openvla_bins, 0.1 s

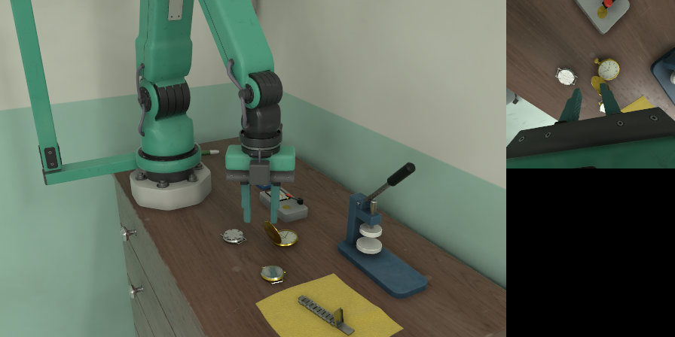R 13 80 810, 1 92 40, 100 2 -7, 35. Camera 465, 0 -92 -40

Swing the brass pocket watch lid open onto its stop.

129 127 129 128 128 128 81
